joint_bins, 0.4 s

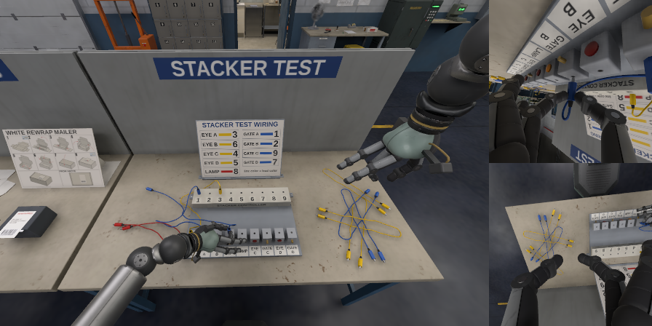R joints -19 135 24 119 -65 35 54, 443 -346 436, 0 0 -100, 0 100 0, 23, tips 0 -21 145, 23 103 129, 0 19 146, -23 103 129. L joints -10 26 -18 112 -38 -29 -63, 464 65 89, 51 -60 -61, 73 68 -5, 9, tips 0 15 144, 23 -78 145, 0 -11 146, -23 -77 145. Torso joints 923. Base. Head 0 45. Camera 135 -1 792, 70 0 -71, 0 -100 0

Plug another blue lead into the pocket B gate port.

128 128 128 128 128 128 128 46 128 128 128 128 128 128 128 128 128 128 128 128 128 128 127 126 130 129 126 0 128 128 128 128 128 128 128 128 128 128 128 128 128 128 128 128 128 128
